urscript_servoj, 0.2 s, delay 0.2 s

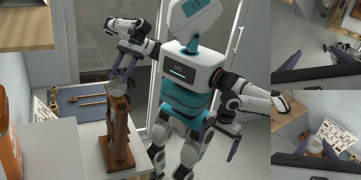R joints 125 31 -82 106 87 -90 -112, 501 -76 482, 66 10 -74, 15 -99 0, 57. L joints 141 83 -124 124 -76 101 -139, 329 369 267, 0 0 -100, 0 -100 0, 128. Torso joints 385. Base. Camera 1129 647 1042, -60 -58 -54, -72 69 5
servoj([2.1744, 0.5407, -1.4329, 1.8555, 1.5156, -1.5758, -1.9528]) # right
rq_move(141) # right
servoj([2.4538, 1.4441, -2.1556, 2.1636, -1.3214, 1.7566, -2.4304]) # left
rq_move(0) # left
set_torso([0.385])
set_base([0.000, 0.000, 0.0000])

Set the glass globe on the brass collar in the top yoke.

servoj([2.1632, 0.5464, -1.4372, 1.8753, 1.5056, -1.5693, -1.9393]) # right
rq_move(156) # right
set_base([0.000, 0.000, 0.0002])
